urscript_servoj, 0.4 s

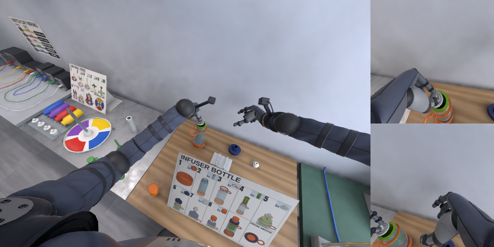R joints 80 52 -101 101 -143 29 -69, 622 -144 273, 17 65 -74, 97 -26 0, 49, tips 15 3 125, 15 90 126, 6 44 74, -10 40 66, -22 39 59. L joints 38 14 -42 93 13 -77 68, 624 36 229, 12 -37 -92, -95 -30 0, 1, tips 15 -35 125, 16 -56 126, 7 -45 63, -10 -42 56, -22 -42 51. Torso joints 843. Base. Camera 127 15 752, 65 13 -75, 20 -98 0
servoj([1.4034, 0.9032, -1.7680, 1.7663, -2.5041, 0.5109, -1.1983]) # right
rq_move(125) # right
set_thumb([0.015, 0.003, 0.125]) # right
set_index([0.015, 0.090, 0.126]) # right
set_middle([0.006, 0.044, 0.074]) # right
set_ring([-0.010, 0.040, 0.066]) # right
set_little([-0.022, 0.039, 0.059]) # right
servoj([0.6714, 0.2393, -0.7277, 1.6251, 0.2235, -1.3406, 1.1940]) # left
rq_move(253) # left
set_thumb([0.015, -0.035, 0.125]) # left
set_index([0.016, -0.056, 0.126]) # left
set_middle([0.007, -0.045, 0.063]) # left
set_ring([-0.010, -0.042, 0.056]) # left
set_little([-0.022, -0.042, 0.051]) # left
set_torso([0.843])
set_base([0.000, 0.000, 0.0000])

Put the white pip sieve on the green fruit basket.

servoj([1.4037, 0.9035, -1.7687, 1.7653, -2.5025, 0.5087, -1.1996]) # right
rq_move(124) # right
set_ring([-0.010, 0.040, 0.065]) # right
servoj([0.6715, 0.2302, -0.7300, 1.6127, 0.2240, -1.3243, 1.1912]) # left
rq_move(255) # left
set_thumb([0.016, -0.048, 0.121]) # left
set_index([0.018, -0.043, 0.122]) # left
set_ring([-0.011, -0.043, 0.056]) # left
set_little([-0.022, -0.042, 0.050]) # left
set_base([0.000, 0.000, -0.0002])
